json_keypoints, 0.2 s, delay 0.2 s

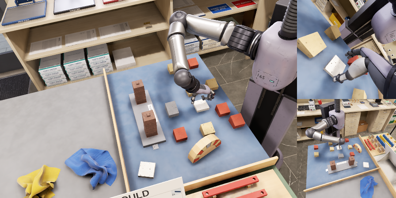R 268 -197 48, 0 0 -100, -86 51 0, 71, tips 12 -3 105, 20 81 106, 5 81 105, -9 34 55. Base. Camera 900 216 868, -42 -54 -73, -71 70 -10
{"arm": {"points": [268.4, -196.4, 168.2, 307.7, -219.7, 48.2, 229.0, -173.5, 48.1], "thumb": [12.4, -2.8, 104.6], "index": [19.6, 81.1, 105.6], "middle": [5.1, 81.0, 105.4], "ring": [-8.5, 33.9, 55.2]}, "base": [0.0, 0.0, 0.000]}

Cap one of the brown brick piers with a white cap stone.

{"arm": {"points": [268.4, -196.7, 133.0, 294.9, -213.3, 13.2, 241.7, -182.0, 12.9], "thumb": [12.5, 9.2, 104.6], "index": [19.6, 70.1, 105.6], "middle": [5.1, 69.0, 105.4], "ring": [-8.5, 34.0, 54.5]}}
